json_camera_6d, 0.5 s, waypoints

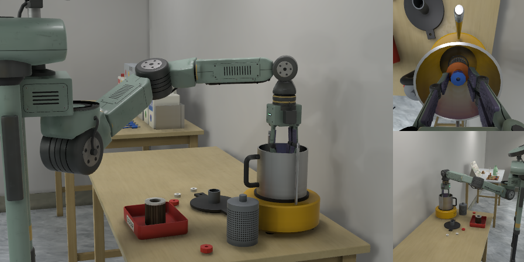R 240 71 1580, 0 98 18, 95 -5 30, 40. Base. Camera 557, 0 -98 -19
{"arm": {"position": [0.240, 0.071, 1.580], "rotation": [-0.301, -0.176, 0.937, 0.954, -0.053, 0.297], "gripper": 0.040}, "base": [0.000, 0.000, 0.000]}

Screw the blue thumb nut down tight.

{"arm": {"position": [0.240, 0.071, 1.578], "rotation": [-0.445, -0.166, 0.880, 0.896, -0.079, 0.438], "gripper": 0.023}, "base": [0.000, 0.000, 0.000]}
